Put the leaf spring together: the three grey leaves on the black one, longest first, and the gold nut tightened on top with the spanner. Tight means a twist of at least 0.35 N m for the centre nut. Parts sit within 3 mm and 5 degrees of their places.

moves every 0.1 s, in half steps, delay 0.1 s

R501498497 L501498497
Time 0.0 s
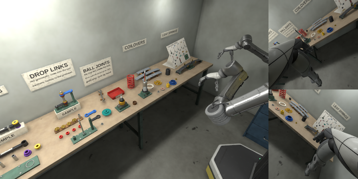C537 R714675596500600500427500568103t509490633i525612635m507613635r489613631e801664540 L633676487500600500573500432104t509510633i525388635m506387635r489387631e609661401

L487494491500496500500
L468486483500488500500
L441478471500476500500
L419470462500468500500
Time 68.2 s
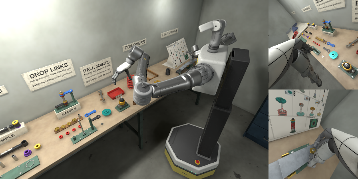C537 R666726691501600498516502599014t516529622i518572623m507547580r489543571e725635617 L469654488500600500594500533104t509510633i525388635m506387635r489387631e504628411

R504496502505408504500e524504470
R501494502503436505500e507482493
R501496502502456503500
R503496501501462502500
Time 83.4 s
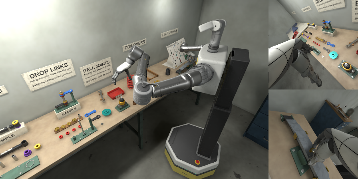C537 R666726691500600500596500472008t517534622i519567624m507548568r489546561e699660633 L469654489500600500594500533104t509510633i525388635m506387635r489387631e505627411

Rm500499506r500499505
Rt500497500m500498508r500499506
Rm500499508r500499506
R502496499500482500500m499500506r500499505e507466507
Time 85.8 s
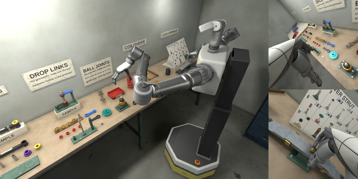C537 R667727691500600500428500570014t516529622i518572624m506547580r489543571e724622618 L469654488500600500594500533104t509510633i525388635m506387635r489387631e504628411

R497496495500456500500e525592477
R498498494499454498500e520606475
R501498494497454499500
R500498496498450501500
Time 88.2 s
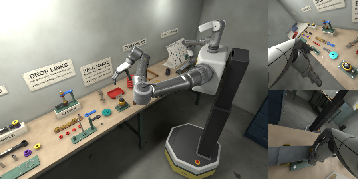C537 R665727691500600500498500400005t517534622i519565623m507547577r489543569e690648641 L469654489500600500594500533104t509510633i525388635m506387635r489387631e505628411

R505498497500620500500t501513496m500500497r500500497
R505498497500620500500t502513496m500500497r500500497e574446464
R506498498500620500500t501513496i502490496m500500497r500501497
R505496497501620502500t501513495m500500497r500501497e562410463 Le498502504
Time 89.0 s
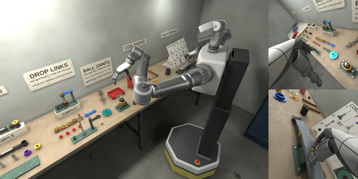C537 R666727691501600499401501512004t517535622i519565624m507547570r489545562e715625627 L469654488500600500594500533104t509510633i525388635m506387635r489387631e504628411

R502498496501536502500t501512496m500501499r500502499e508478490
R502498496500532500500e500474496
R502498496502530499500e501480497
R505500497502530499500e515494486
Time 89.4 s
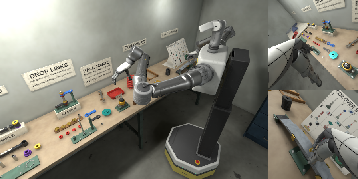C537 R666727691500600499410500543005t517536623i519566624m507548568r489546560e718619624 L469654489500600500594500533104t509510633i525388635m506387635r489387631e504628411

R505500497502530499500e525508479
R503498498500530500500e532524475
R501498497501530502500e536532470
R500498496501530502500
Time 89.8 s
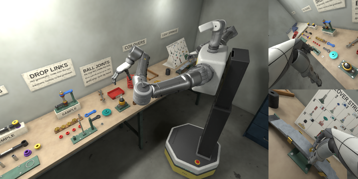C537 R666727691501600499421501561004t517536623i519566624m507548568r489547560e722620620 L469654488500600500594500533104t509510633i525388635m506387635r489387631e504628411

R500498496501530502500
R500498496501532502500
R500498496501532502500
R501498497503532501500
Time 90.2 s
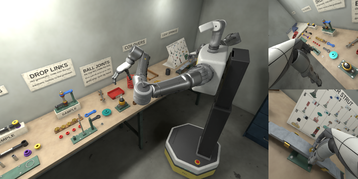C537 R667727691501600499436501577004t517536623i519566624m507548568r489547560e731635611 L469654489500600500594500533104t509510633i525388635m506387635r489387631e504628411

R501498497503530501500
R501500497500548500500
R501500497500582500500
R501500497500608500500
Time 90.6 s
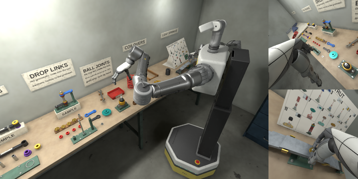C537 R667727691501600500458501591005t517536623i519566624m507548568r489547560e733650605 L469654488500600500594500533104t509510633i525388635m506387635r489387631e504628411

R501500497501618502500e442608513
R499500498502618499500
R499500498502618499500e414564555
R499500498500618500500t501512495
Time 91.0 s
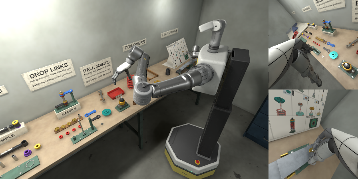C537 R667727691499600500536500593005t517535623i519565624m507548568r489547560e723673606 L469654488500600500594500533104t509510633i525388635m506387635r489387631e504628411

R500500500499618498500e390560558
R497500499497610499500e417498574
R497500499499596498500e460416590
R502498499499586498500t501512496i501490496e473384588
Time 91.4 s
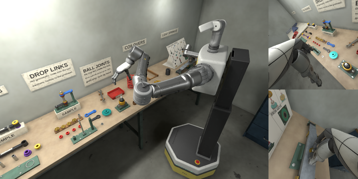C537 R666727691499600500593501536005t517535622i519565624m507548568r489547560e705681617 L469654488500600500594500533104t509510633i525388635m506387635r489387631e504628411

R503498501499578498500t501506498i501495498e469402570
R503498501497568499500t500500501i500500501e466432550
R502496499498546501500t500499500i500501500e474462531
R502496499498522501500t500499500
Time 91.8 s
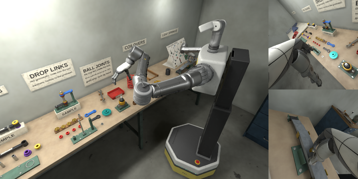C537 R666727691500600501598500481006t517535622i519565624m507548568r489547560e700662632 L469654488500600500594500533104t509510633i525388635m506387635r489387631e504628411

Rt500499499i500501499
Rt500498500i500502500
Rt499495500i499506500m500500501r500499501
Rt499494499m500499506r500498505
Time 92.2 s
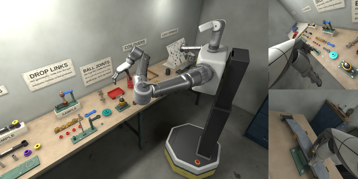C537 R666727691500600500596500472008t517533622i519567623m507548568r489547560e699661633 L469654489500600500594500533104t509510633i525388635m506387635r489387631e504628411

Rt499497500m500498508r500497507
Rm500498508r500497507
R502498499500486500500t500501500m500500506r500499506e505480504
R502496499500464500500m500501504r500500504
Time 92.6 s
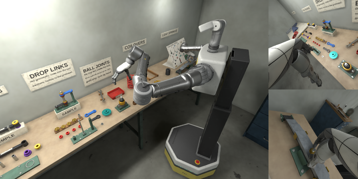C537 R666727691500600500596500472015t516528622i518572624m507546575r489544567e699660633 L469654488500600500594500533104t509510633i525388635m506387635r489387631e505628411

R503494498500436500500m500501503
R503496498501408502500e551438484
R505496497501392502500r500500501
R502496496501388502500
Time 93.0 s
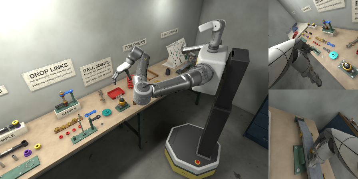C537 R667727691500600500599500514014t516529622i518572624m507547580r489544571e705651632 L469654489500600500594500533104t509510633i525388635m506387635r489387631e505628411

R501498497501388502500e558424465
R499498498501386502500
R501498497501386502500
R501498497501386502500e571504433
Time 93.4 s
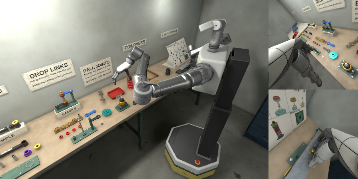C537 R666727691500600499558500581014t516529622i518572624m507547580r489543571e717635625 L469654488500600500594500533104t509510633i525388635m506387635r489387631e505627411

R502496499499386503500e576544418
R504498500500388504500e561546428
R506498501502394503500e530508464
R503498501502404503500e499452506
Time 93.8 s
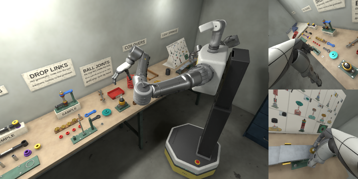C537 R666727691501600498481502598014t516529622i518572623m507547580r489543571e730638612 L469654488500600500594500533104t509510633i525388635m506387635r489387631e504628411

R501496502502414503500e459398547
R502496503501436502500e447404555
R502496503501458502500e460448538
R503496501500468500500
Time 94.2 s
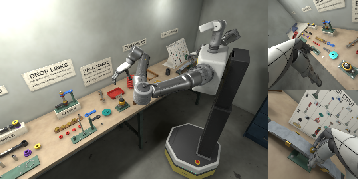C537 R667727691501600499428501570014t516529622i518572623m507547580r489543571e725623617 L469654489500600500594500533104t509510633i525388635m506387635r489387631e504628411

R501496497500468500500
R498496494500468500500e526582474
R500498496500468500500e519586478
R501498497499464498500e506580487
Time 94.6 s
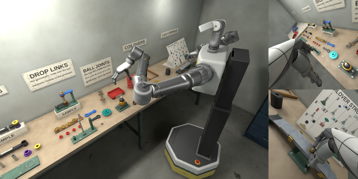C537 R666727691500600500414500551014t516529622i518572624m507547580r489543571e727631616 L469654488500600500594500533104t509510633i525388635m506387635r489387631e504628411

R499498498499440498500
R498500497497408499500
R498498497498390501500
R498498497498386501500
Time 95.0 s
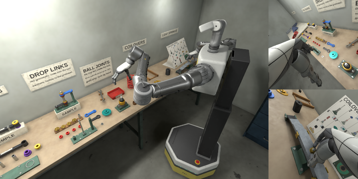C537 R666727691501600500401501511014t516529622i518572623m507547580r489543571e724648617 L469654488500600500594500533104t509510633i525388635m506387635r489387631e504628411

R500496496499386498500e403522574
R501496497499390498500t500501500i500499500e398502575
R502496499499408498500t501505500i501496500
R503496498500432496500t501508500i501493500
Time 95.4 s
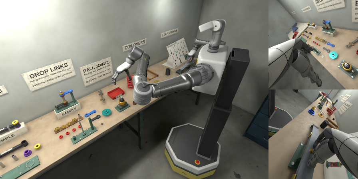C537 R665727691499600500424499435014t516529622i518572623m507547580r489543571e706654630 L469654489500600500594500533104t509510633i525388635m506387635r489387631e504628411

R505496497500460496500t500504500i500496500
R503496498501488497500t500503499i500497499m500500499r500500499
R503496498501518497500t501506498i501495498m500500497r500500497
R503498498501546497500t501510497i502491496m500500496
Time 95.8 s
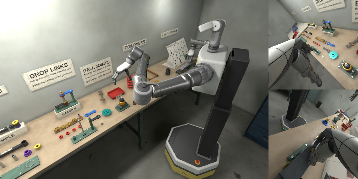C537 R666727691499600500448500414007t517534622i518567623m507547580r489543571e699654635 L469654489500600500594500533104t509510633i525388635m506387635r489387631e505628411

R503498498502576499500t501510496r500500497e561484466
R503498498500602500500t501512496i501491496m500500497r500500497
R503498498500616500500t501512496i501492497m500500497r500500497e596468434
R504498500501618502500t501510497m500500497r500500497
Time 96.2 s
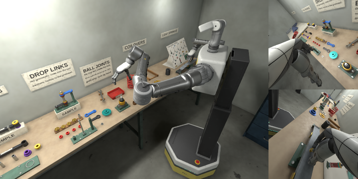C537 R666727691501600500414501449004t517536621i519564622m507547576r489544567e710652629 L469654488500600500594500533104t509510633i525388635m506387635r489387631e505628411

R506498498503616501500t500510497i501491497m500500497r500501497e580438439
R506498498503612501500t500510497m500500497r500501497
R503498498503586501500t500509497m500500497r500501497e527404483
R502500499502554503500t501509497m500500497r500501497
